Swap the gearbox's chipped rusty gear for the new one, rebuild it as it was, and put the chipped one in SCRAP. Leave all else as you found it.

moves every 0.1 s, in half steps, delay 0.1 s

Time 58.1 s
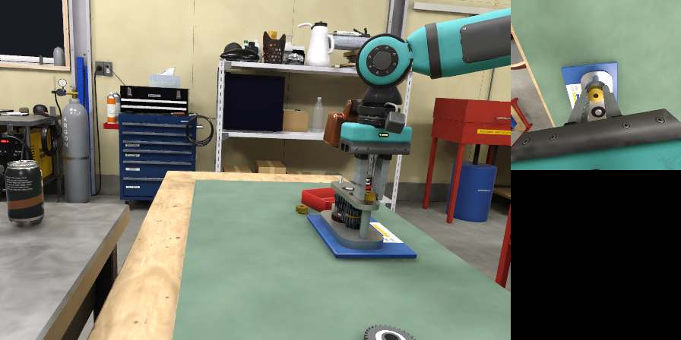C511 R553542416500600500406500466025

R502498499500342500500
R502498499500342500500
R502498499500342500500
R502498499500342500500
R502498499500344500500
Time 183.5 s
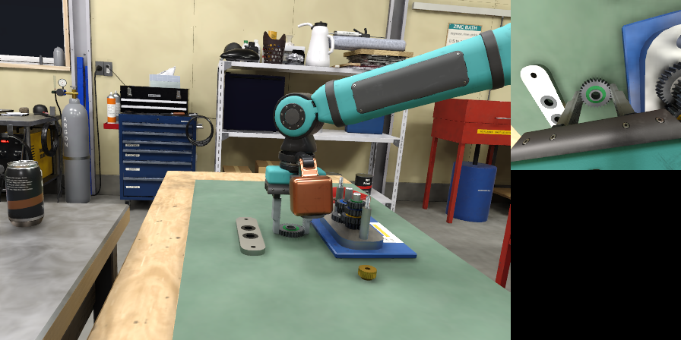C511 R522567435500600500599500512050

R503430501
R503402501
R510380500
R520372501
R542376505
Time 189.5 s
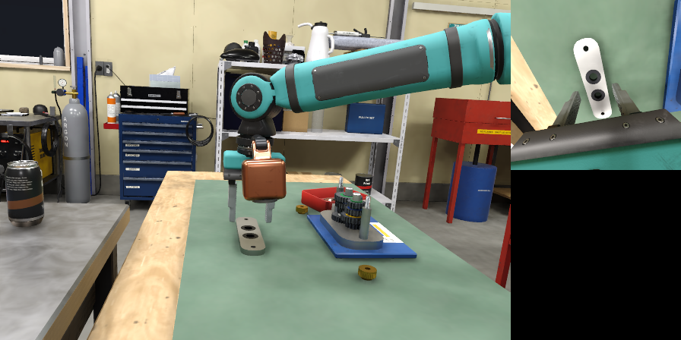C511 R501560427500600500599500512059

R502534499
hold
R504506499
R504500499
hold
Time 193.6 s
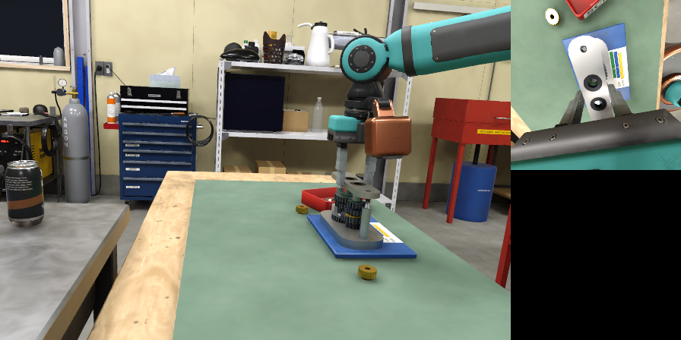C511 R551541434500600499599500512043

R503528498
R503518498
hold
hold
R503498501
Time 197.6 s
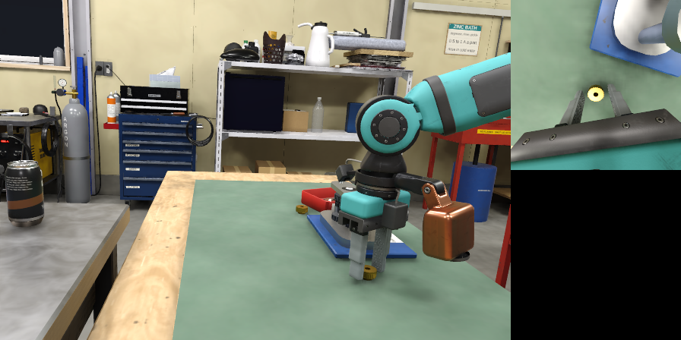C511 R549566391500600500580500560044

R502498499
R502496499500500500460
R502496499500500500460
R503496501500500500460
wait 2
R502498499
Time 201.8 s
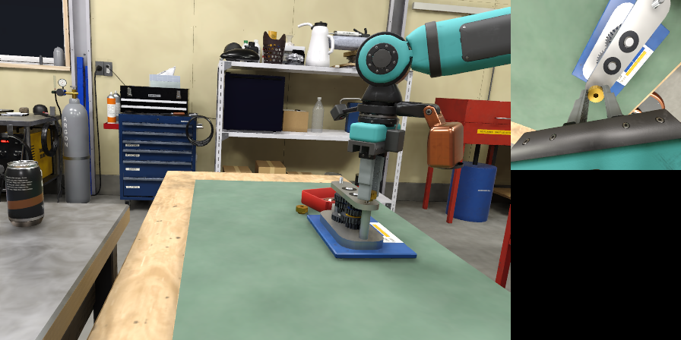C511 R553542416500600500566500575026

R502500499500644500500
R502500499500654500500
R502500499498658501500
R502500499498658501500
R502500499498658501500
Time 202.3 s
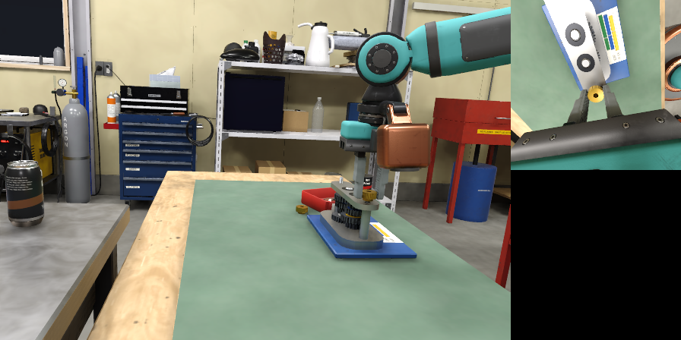C511 R553542416500600500600500493026

R502500499500658500500
R502500499500658500500
R502500499501660502500
R502500499501660502500
R502500499499660503500
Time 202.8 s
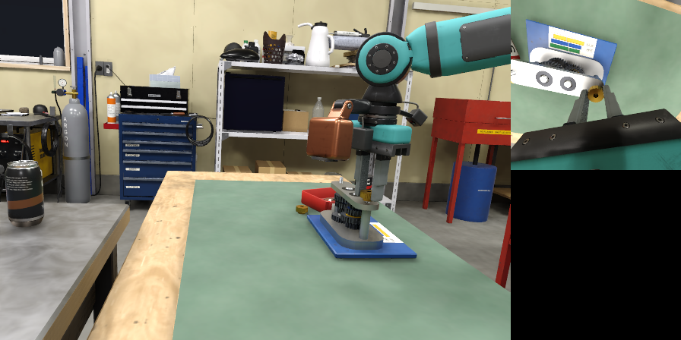C511 R553542416500600500547500411026

R502500499499658503500
R502500499500658500500
R502500499500658500500
R502500499500660500500
R502500499500660500500
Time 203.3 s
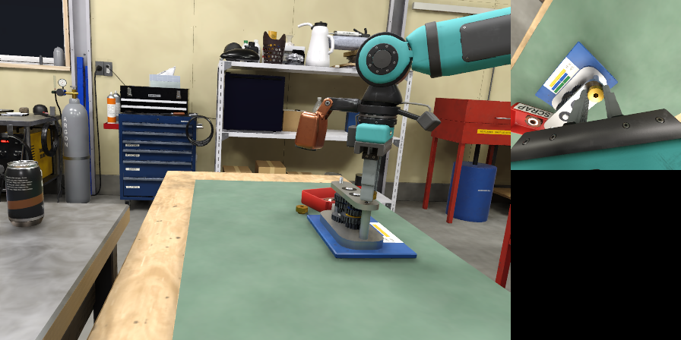C511 R553542416500600500449500414026

R502500499500660500500
R502500499500658500500
R502500499500658500500
R502500499500658500500
R503500501500658500500
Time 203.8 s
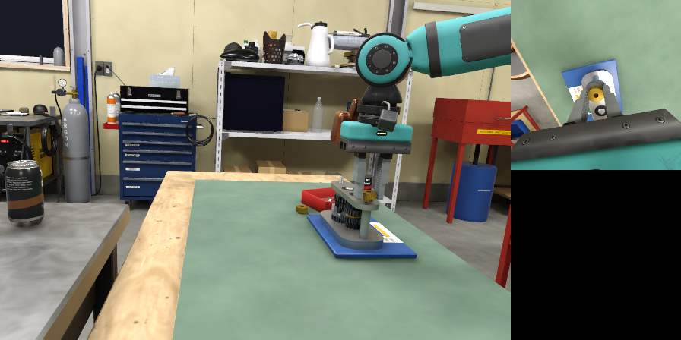C511 R553542416501600500401501488026

R503500501500660500500
R503500501500660500500
R503500501500660500500
R502500499500658500500
R502500499500646500500
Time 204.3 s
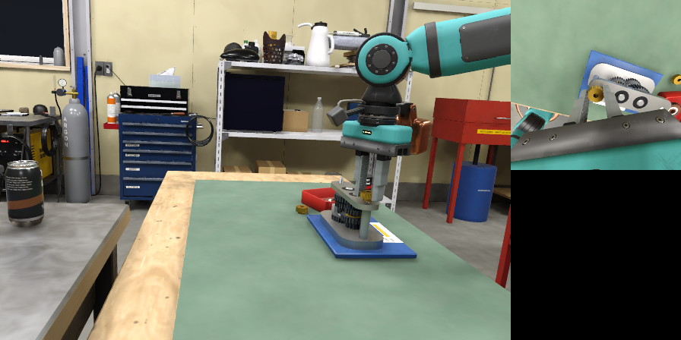C511 R553542416501600500438500579026

R502500499500628500500
R502500499500596500500
R503500501500562500510
R503500501501534502509
hold
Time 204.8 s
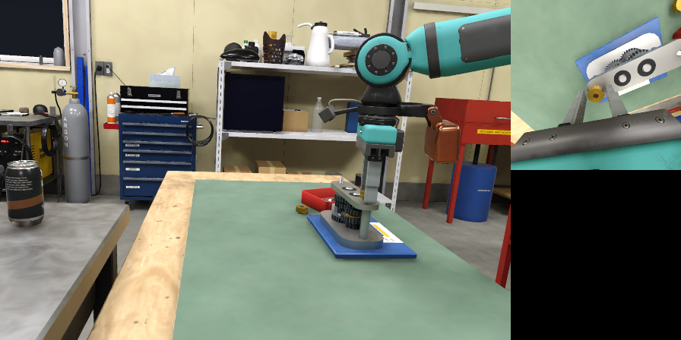C511 R553542416501600500513500599036

hold
hold
hold
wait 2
R502496499500470500500
R502496499500436500500
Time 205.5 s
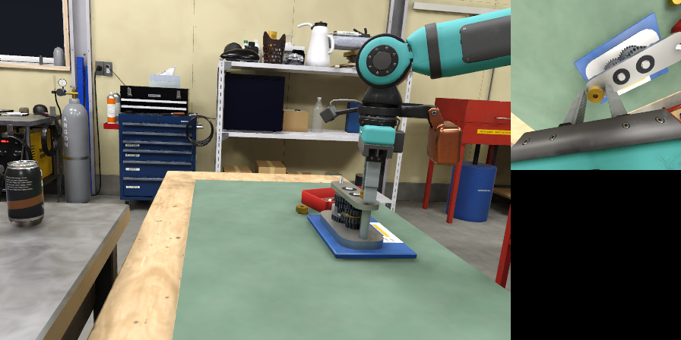C511 R553542416500600500517500598035

R502498499500396500500
R503498498500370500500
R503498498500354500500
R503496498500348500500
R502496499500344500500
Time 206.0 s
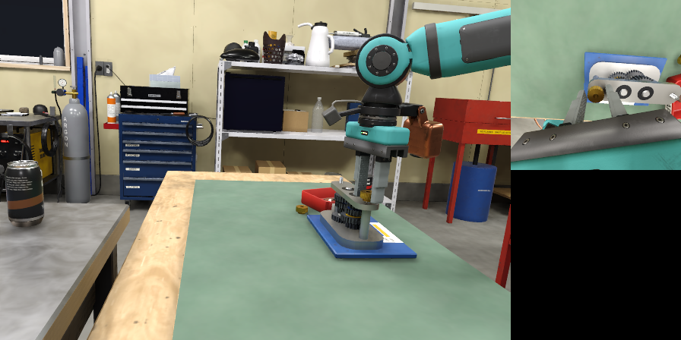C511 R553542416500600500450500587035

R502496499501344502500
R503498501501342502500
R503498501501342502500
R503498501503342501500
R502498499503342501500
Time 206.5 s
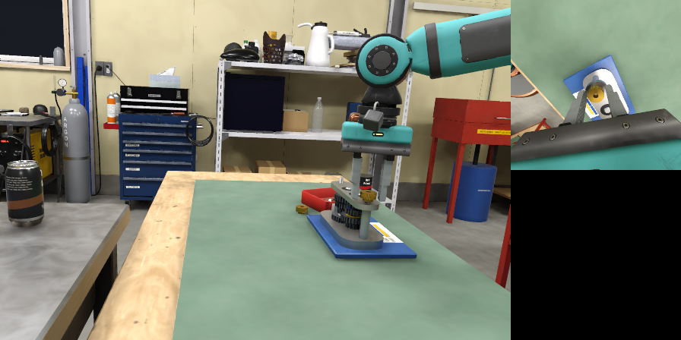C511 R553542416500600500400500503035

R503496498501342502500
R503496498500342500500
R503496501500344500500
R503498501500344500500
R502498499500344500500
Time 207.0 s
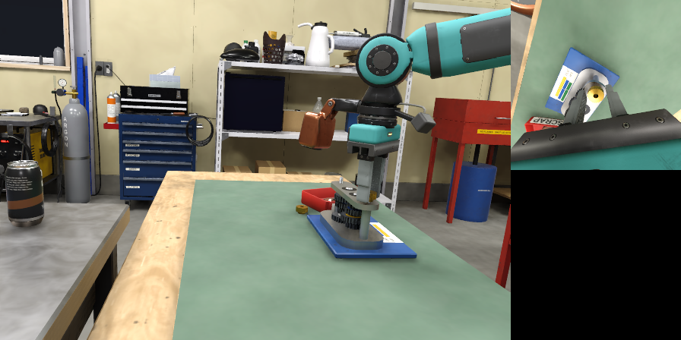C511 R553542416500600500445500416035

R502498499500342500500
R502496499500342500500
R502496499500342500500
R503496501500342500500
R504498499500342500500
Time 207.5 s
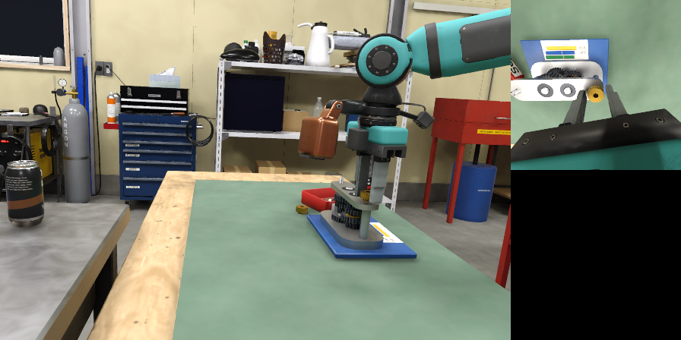C511 R553542416500600500533500406035

R504498499500344500500
R502498499500344500500
R502496499500344500500
R502496499500344500500
R502496499500354500500
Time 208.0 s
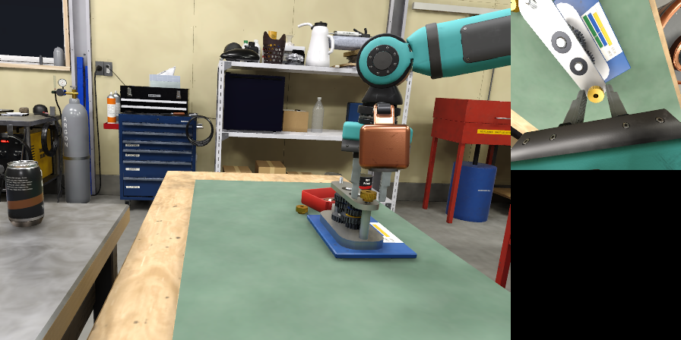C511 R553542416500600500599500488035

R502498499500370500500
R502498499500406500500
R503498501500442500464
R503498501502472499500
hold
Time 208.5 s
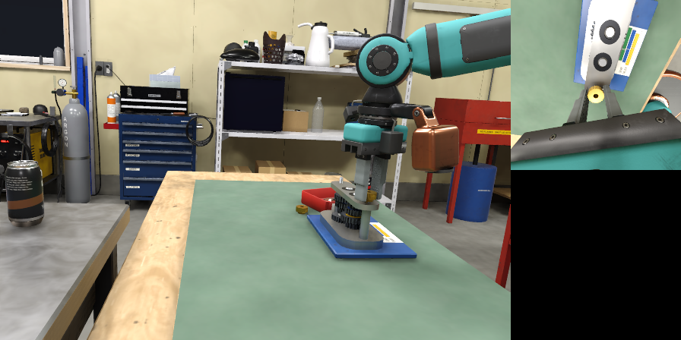C511 R553542416500600499585500553027

hold
hold
R502496499500500500500
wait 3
R502496499500530500500
R502498499500562500500
R502498499500602500500
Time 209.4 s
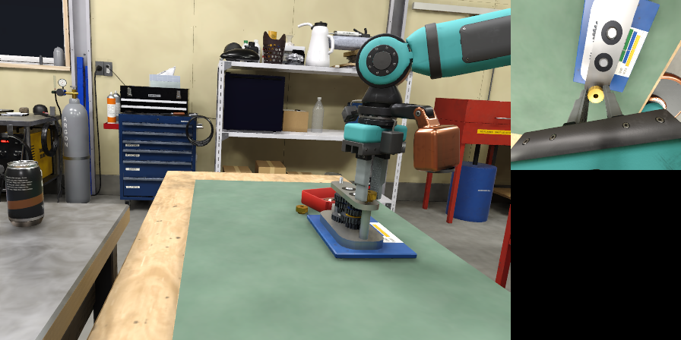C511 R553542416500600500585500553027

R502496499500630500500
R502496499500646500500
R502498499500654500500
R502498499498656501500
R502498499498656501500
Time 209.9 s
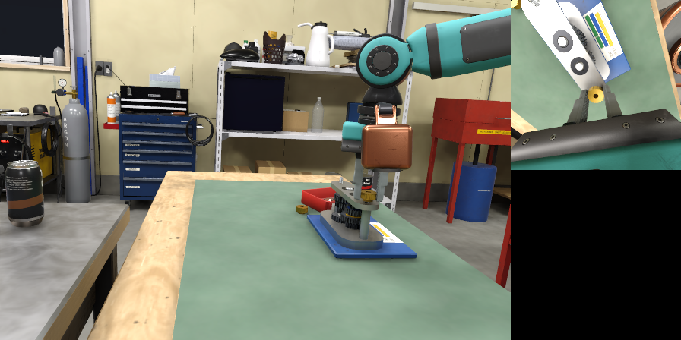C511 R553542416500600500596500472027

R502498499498656501500
R502498499498658501500
R502498499498658501500
R502498499498658501500
R502498499498658501500
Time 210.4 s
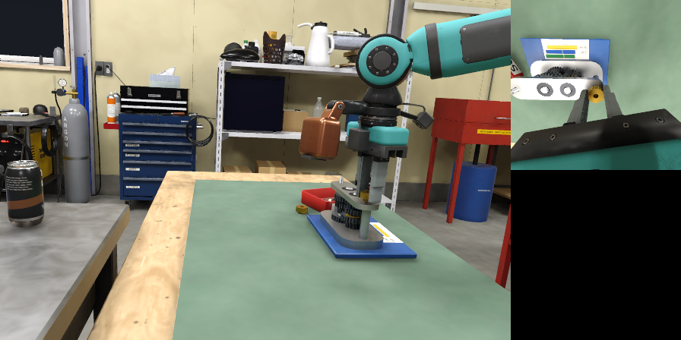C511 R553542416500600500526500403027

R502498499498658501500
R502498499498658501500
R502498499500658500500
R502498499500658500500
R502498499500656500500
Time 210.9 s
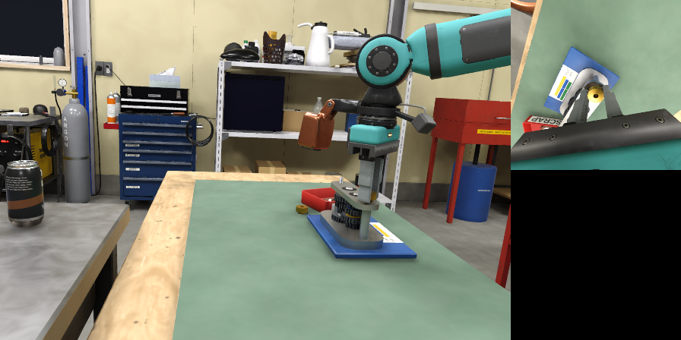C511 R553542416500600500431500427027

R502498499500656500500
R502498499500656500500
R502498499501658502500
R502498499501658502500
R502498499500658500500
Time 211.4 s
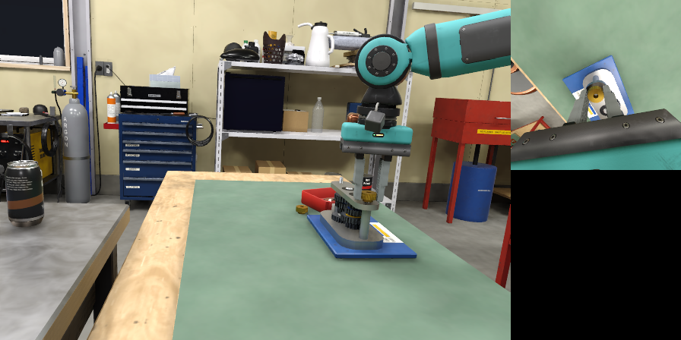C511 R553543416501600500400501510027

R502498499498658501500
R502498499498658501500
R502498499499656503500
R502498499500646500500
R502498499500628500500
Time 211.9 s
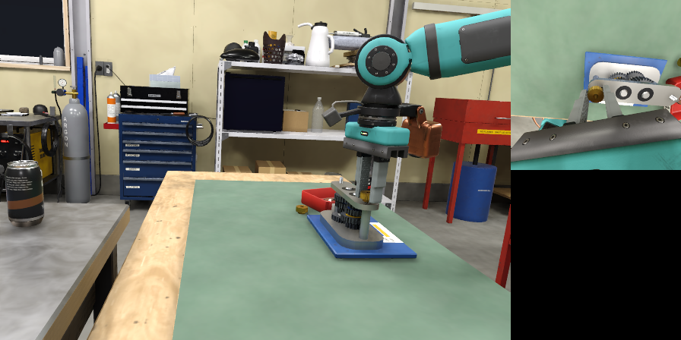C511 R553543416501600500466500594027

R502496499500594500500
R502496499500558500510
R502496499500530500509
hold
hold
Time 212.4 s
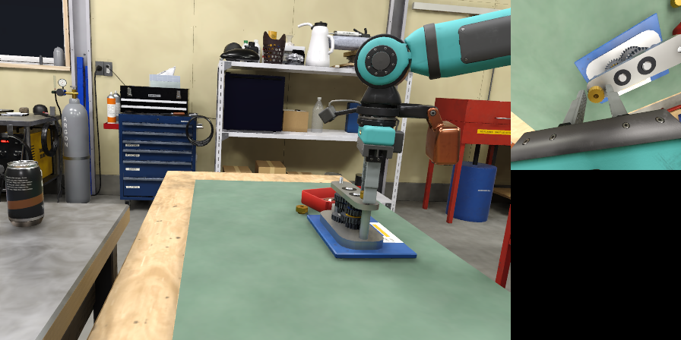C511 R553542416501600500517500599036

R504498499
hold
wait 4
R502496499501468502500
R502496499501436502500
R502496499501396502500
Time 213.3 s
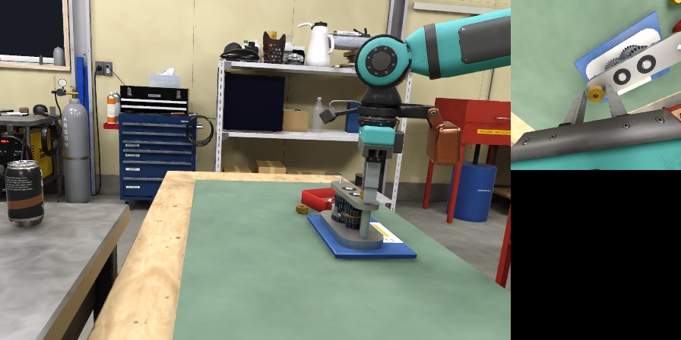C511 R553543416501600500516500599036

R502498499500372500500
R503498501500354500500
R503498501500348500500
R503498501500344500500
R502496499501344502500
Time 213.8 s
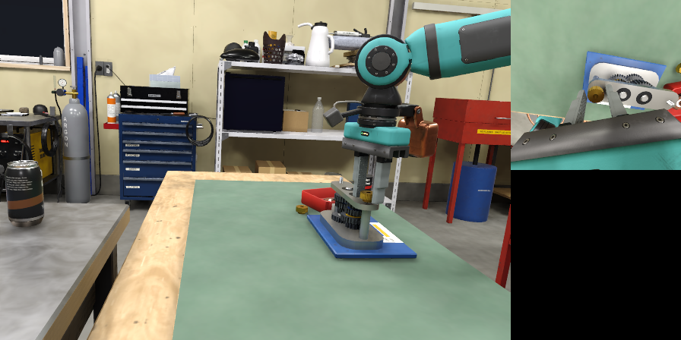C511 R553543416500600500442501581036

R502496499501342502500
R503496498501342502500
R503498498501342502500
R503498498501342502500
R502498499501342502500
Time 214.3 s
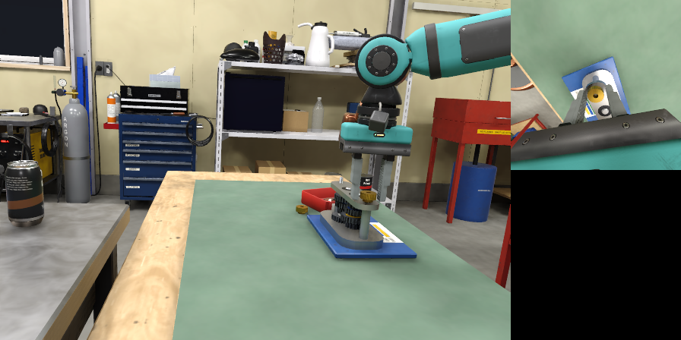C511 R553543416500600500400500493036

R503496501501342502500
R503496501501344502500
R503496501500344500500
R502498499500344500500
R502498499500342500500
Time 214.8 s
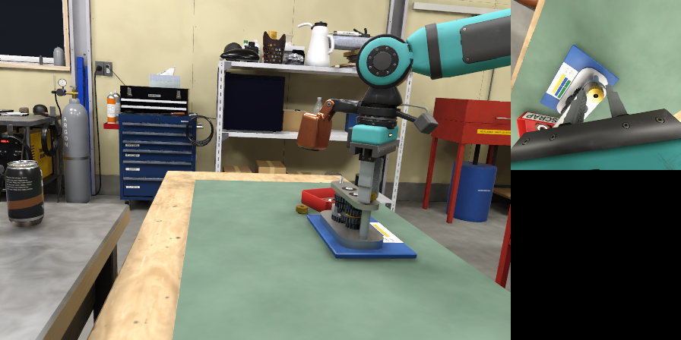C511 R553542416500600500454500411036

R502498499500342500500
R504496499501342502500
R503496501501342502500
R503496501500342500500
R502498499500342500500
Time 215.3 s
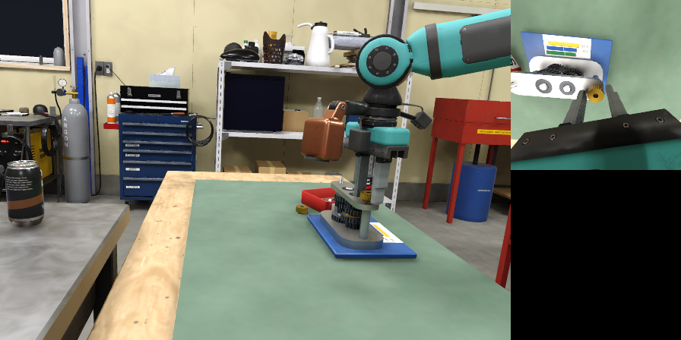C511 R553543416500600500551500414036

R502498499500344500500
R502498499500344500500
R503496501500344500500
R503496501502354499500
R502498499502370499500
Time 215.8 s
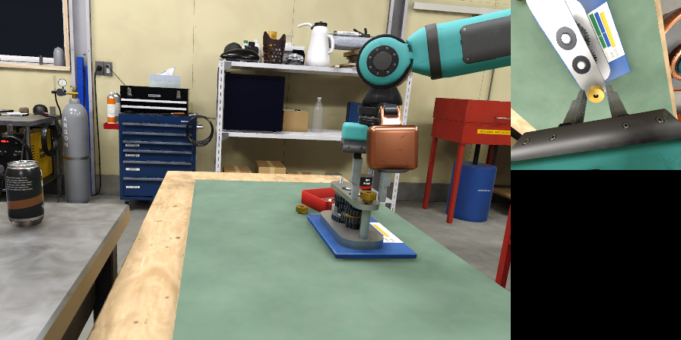C511 R553543416500600500600500499036

R503498498502406499500
R503498498500442500464
R503498498500472500500
R502496499
hold
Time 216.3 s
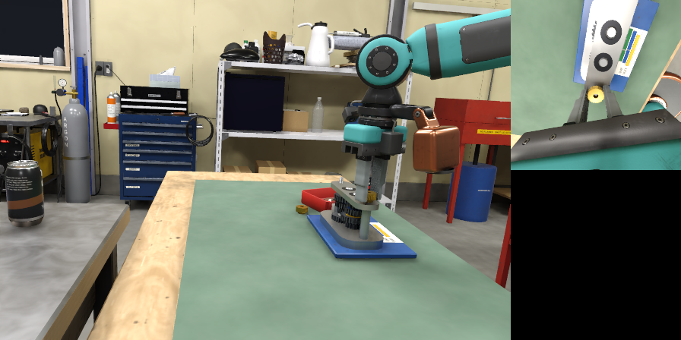C511 R553543416500600500583500556026

hold
hold
R502496499500530500500
R502496499500564500500
R502496499500602500500
R502496499498630501500
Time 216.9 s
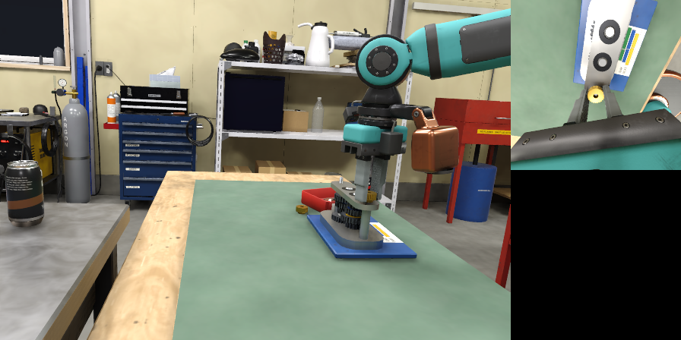C511 R553543416500600500585500553026

R502496499498646501500
R502496499498654501500
R502496499498656501500
R502496499500656500500
R502496499500656500500
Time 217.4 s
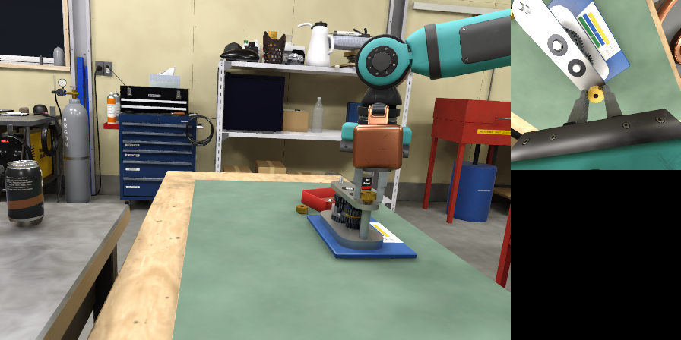C511 R553543416500600500592500462026

R502496499500658500500
R502496499501658502500
R502496499501658502500
R502496499501658502500
R502498499498658501500
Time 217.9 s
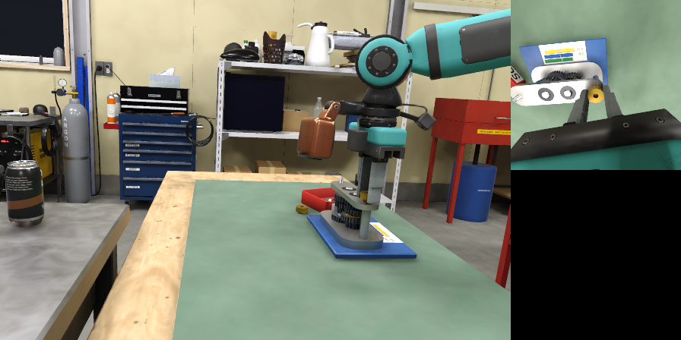C511 R553543416500600500516500401026

R502498499500658500500
R502498499500656500500
R502498499500656500500
R502498499500656500500
R502498499500658500500
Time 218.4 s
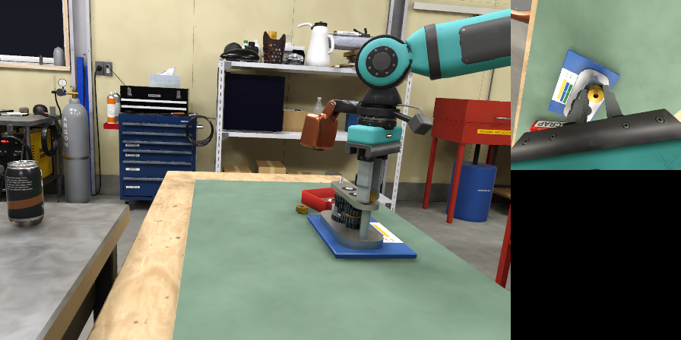C511 R553543416500600500425500434026

R502498499500658500500
R502498499500658500500
R502498499500658500500
R502496499500658500500
R502496499500658500500
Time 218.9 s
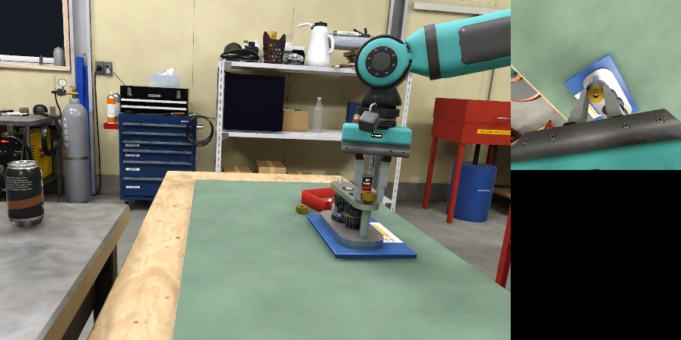C511 R553543416501600500405501530026

R502496499501658502500
R502496499501656502500
R502496499501644502500
R502496499498628501500
R502496499498594501500
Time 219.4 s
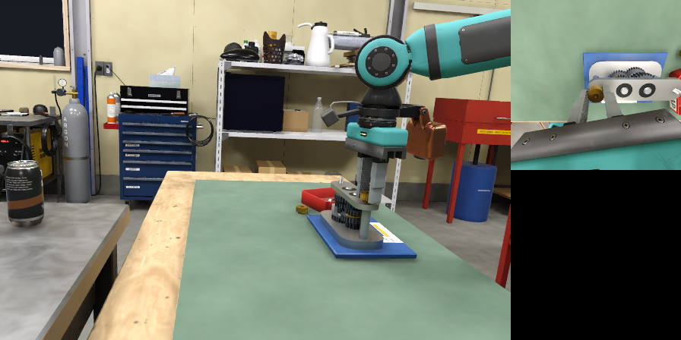C511 R553543416501600500475500597026

R502496499498560501510
R502496499500530500509
hold
hold
hold
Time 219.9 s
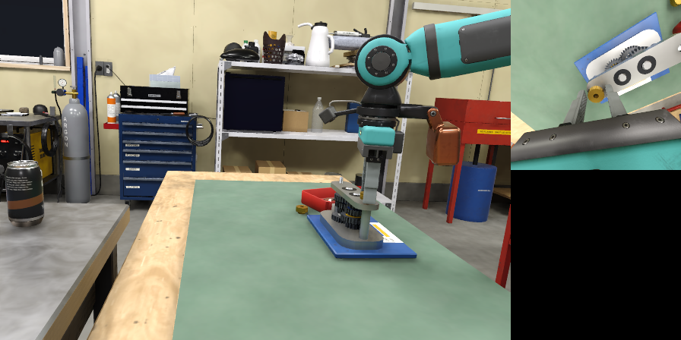C511 R553543416501600500517500599035

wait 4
R504498499
hold
hold
R503498501
hold
hold
R502498499501470502500
R502496499501436502500
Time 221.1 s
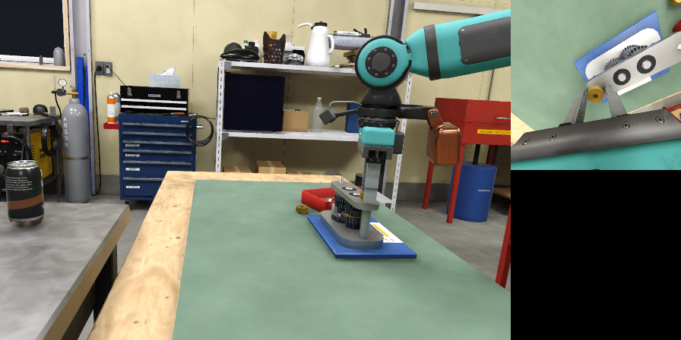C511 R553543416501600500517500598035

R502496499500396500500
R503496501500370500500
R503498501500354500500
R504498499500348500500
R503498498501344502500
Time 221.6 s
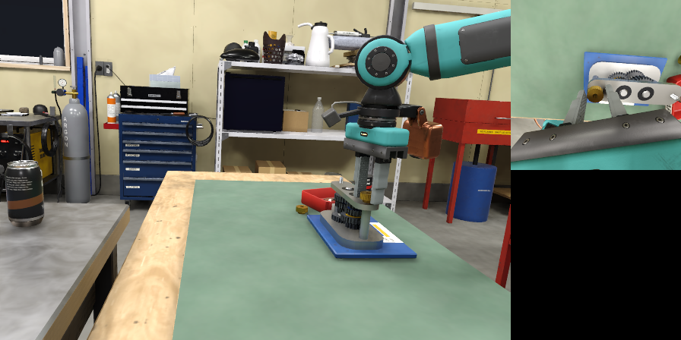C511 R553543416501600500459500591035

R503496498501344502500
R502496499501342502500
R502496499500342500500
R502498499500342500500
R502498499500342500500
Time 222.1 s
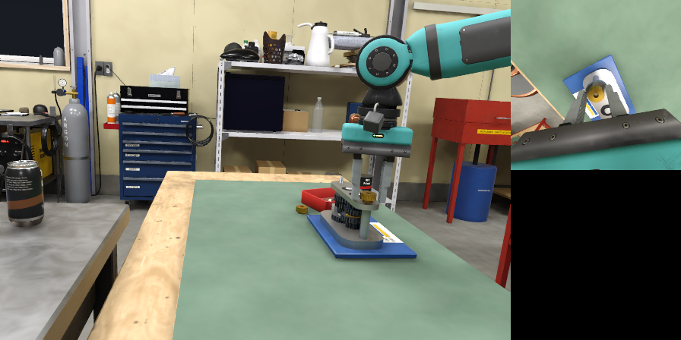C511 R553543416500600500400500503035

R503498501501344502500
R503496501501344502500
R503496501501344502500
R502496499501342502500
R502498499500342500500
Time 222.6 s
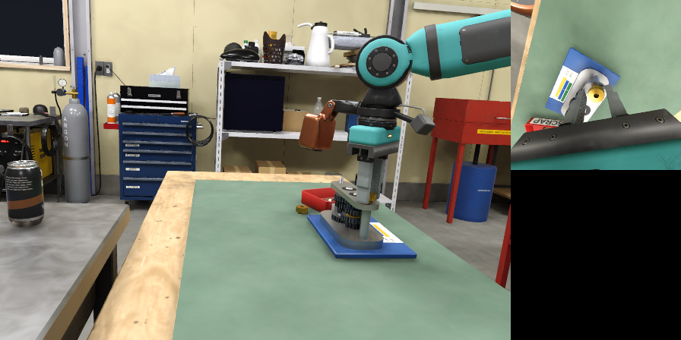C511 R553543416500600500445500417035

R503498498500342500500
R504498499500342500500
R504498499500342500500
R503496501500342500500
R502496499500344500500
